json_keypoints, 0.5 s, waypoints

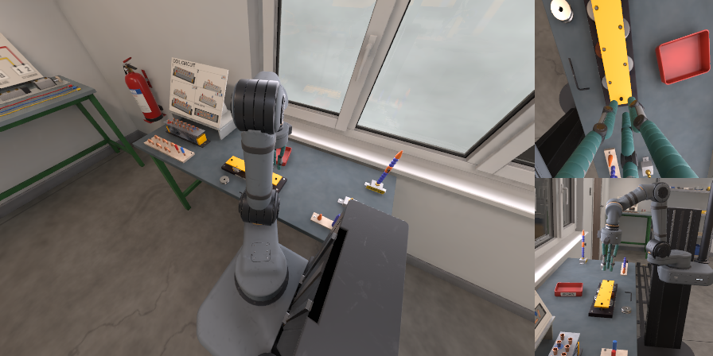R 234 -386 122, -2 -6 -100, 58 -81 4, 24. Base. Head -59 49. Camera -20 102 670, 34 -56 -75, -86 -51 0
{"arm": {"points": [236.0, -378.7, 242.1, 221.1, -367.9, 121.5, 246.7, -403.3, 123.1]}, "base": [0.0, 0.0, 0.000], "head": [-1.031, 0.854]}

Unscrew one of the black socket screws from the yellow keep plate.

{"arm": {"points": [223.1, -379.8, 223.1, 229.1, -361.5, 102.7, 216.4, -403.4, 103.6]}}
